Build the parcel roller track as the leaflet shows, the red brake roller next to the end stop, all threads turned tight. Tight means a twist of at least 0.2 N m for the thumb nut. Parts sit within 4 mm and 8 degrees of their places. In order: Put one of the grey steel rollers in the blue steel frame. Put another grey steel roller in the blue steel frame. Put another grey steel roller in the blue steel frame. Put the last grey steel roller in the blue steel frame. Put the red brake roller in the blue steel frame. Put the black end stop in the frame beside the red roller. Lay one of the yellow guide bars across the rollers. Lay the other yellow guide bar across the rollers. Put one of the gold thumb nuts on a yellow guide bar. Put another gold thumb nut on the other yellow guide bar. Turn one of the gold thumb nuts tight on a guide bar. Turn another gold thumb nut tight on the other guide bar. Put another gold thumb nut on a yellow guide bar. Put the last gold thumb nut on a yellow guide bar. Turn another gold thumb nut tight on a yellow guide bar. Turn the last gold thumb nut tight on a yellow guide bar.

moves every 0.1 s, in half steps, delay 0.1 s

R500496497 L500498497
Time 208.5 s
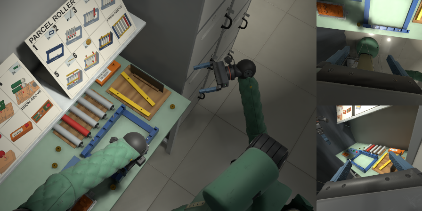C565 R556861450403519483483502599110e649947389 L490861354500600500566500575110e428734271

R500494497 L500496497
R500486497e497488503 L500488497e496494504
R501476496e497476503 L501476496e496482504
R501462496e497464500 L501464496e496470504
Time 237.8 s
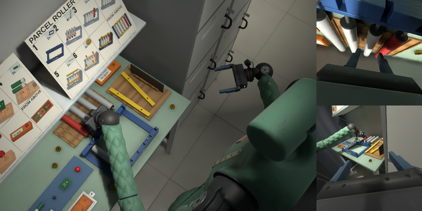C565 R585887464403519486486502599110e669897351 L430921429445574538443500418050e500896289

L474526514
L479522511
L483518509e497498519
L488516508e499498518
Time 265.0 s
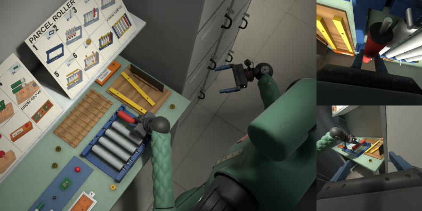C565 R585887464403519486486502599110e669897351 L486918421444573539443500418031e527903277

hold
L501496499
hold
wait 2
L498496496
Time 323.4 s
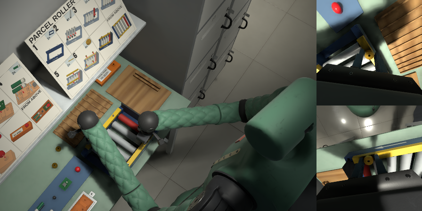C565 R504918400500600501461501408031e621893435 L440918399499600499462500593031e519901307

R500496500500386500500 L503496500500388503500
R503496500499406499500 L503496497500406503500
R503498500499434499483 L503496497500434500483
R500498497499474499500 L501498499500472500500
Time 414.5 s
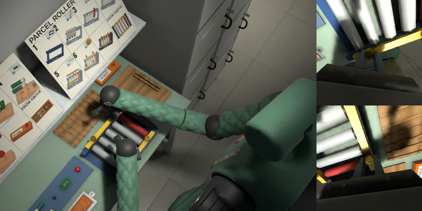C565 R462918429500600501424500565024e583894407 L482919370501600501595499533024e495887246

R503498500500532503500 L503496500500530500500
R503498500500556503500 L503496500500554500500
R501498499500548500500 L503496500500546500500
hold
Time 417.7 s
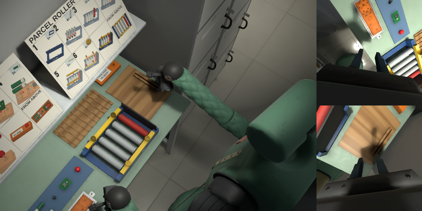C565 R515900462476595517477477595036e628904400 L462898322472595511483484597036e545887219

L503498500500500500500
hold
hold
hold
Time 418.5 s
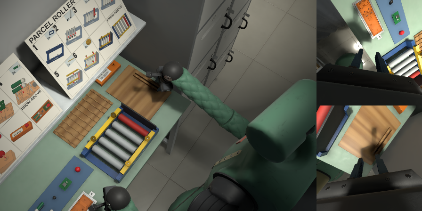C565 R515900462476596518477477595036e628904400 L462898322472596511483484597036e546886219

hold
hold
hold
hold
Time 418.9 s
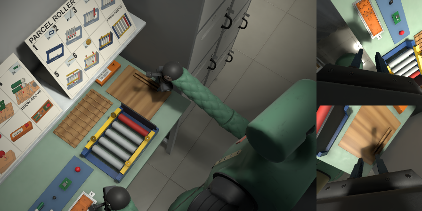C565 R515900462476596517477477595036e628904400 L462898322472596511483484597036e546887219

done
